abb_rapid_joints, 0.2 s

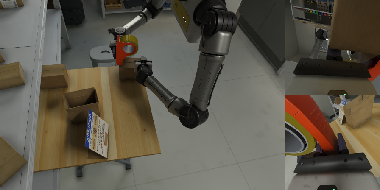R joints 4 32 -38 106 116 -38 105, 381 -50 269, 20 98 -4, 95 -21 -25, 30. L joints 11 34 -61 115 89 -41 -70, 242 -26 234, -18 -94 -30, 98 -19 0, 0. Torso joints 235. Base. Camera 485 826 1079, -18 -57 -80, -98 21 7
T_ROB_R: MoveAbsJ [4.3,32.4,-38.1,105.8,116.4,-37.8,104.7], vmax, fine, tool0;
T_ROB_R: g_MoveTo 29.9;
T_ROB_L: MoveAbsJ [10.5,33.9,-60.9,114.7,88.7,-40.6,-69.6], vmax, fine, tool0;
T_ROB_L: g_MoveTo 0.0;
Set_torso [234.8];
Set_base [0.0,0.0,0.0];

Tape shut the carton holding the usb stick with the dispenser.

T_ROB_R: MoveAbsJ [1.9,33.0,-38.5,108.2,115.7,-36.4,104.4], vmax, fine, tool0;
T_ROB_R: g_MoveTo 0.0;
T_ROB_L: MoveAbsJ [10.3,34.1,-61.0,114.6,88.6,-40.6,-69.8], vmax, fine, tool0;
T_ROB_L: g_MoveTo 0.4;
